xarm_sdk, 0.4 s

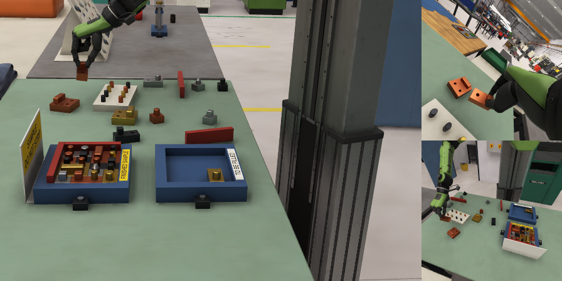R 357 -521 107, 16 -10 -98, 96 -22 17, 1, tips 16 36 124, 17 60 125, 6 45 63, -10 43 55. Base. Camera 685 1065 558, -38 -84 -39, -91 40 4
arm.set_servo_cartesian([357.5, -520.6, 107.2, 170.0, 3.4, 76.6])
arm.set_gripper_position(9)
arm.move_thumb(15.8, 36.1, 124.2)
arm.move_index(16.8, 59.5, 125.3)
arm.move_middle(6.4, 44.7, 62.5)
arm.move_ring(-10.0, 42.8, 55.3)
base.move(0.0, 0.0, 0.0)

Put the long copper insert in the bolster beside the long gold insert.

arm.set_servo_cartesian([322.2, -447.8, 108.0, 172.8, 1.3, 100.5])
arm.set_gripper_position(0)
arm.move_thumb(21.1, 66.2, 110.2)
arm.move_index(21.4, 31.1, 111.1)
arm.move_middle(6.4, 44.8, 62.6)
arm.move_ring(-10.0, 42.0, 55.8)
